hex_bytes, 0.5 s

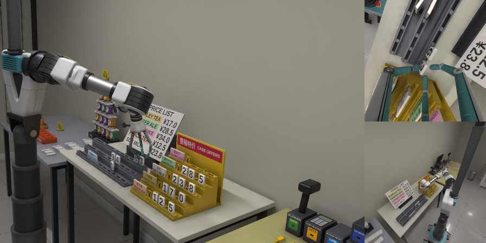R -168 640 1811, 16 98 13, 77 -21 60, 28, tips 0 -20 199, 18 11 200, -18 10 200. Base. Camera 774, 1 24 97, 100 -6 0

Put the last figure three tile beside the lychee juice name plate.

8007E788D8097F9817F0B80085D8007A07C87FF8687CC800800800800
